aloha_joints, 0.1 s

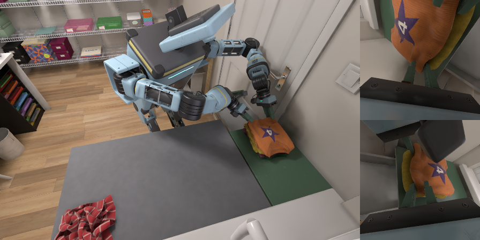R joints 120 -14 -113 88 -148 65 51, 503 217 871, 72 37 -59, 69 -37 62, 22. L joints 109 67 -94 117 47 -55 -49, 571 321 875, 64 -6 -76, -70 36 -62, 23. Torso joints 386. Base. Camera 719 -510 1553, -51 46 -73, 67 74 0
[1.906, 1.174, -1.642, 2.035, 0.824, -0.955, -0.852, 0.21, 2.087, -0.249, -1.966, 1.543, -2.575, 1.135, 0.891, 0.20, 0.386, 0.000, 0.000, 0.000]

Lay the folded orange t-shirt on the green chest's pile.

[1.918, 1.188, -1.634, 2.059, 0.838, -0.974, -0.855, 0.21, 2.103, -0.236, -1.954, 1.584, -2.568, 1.159, 0.896, 0.20, 0.386, 0.000, 0.000, 0.000]
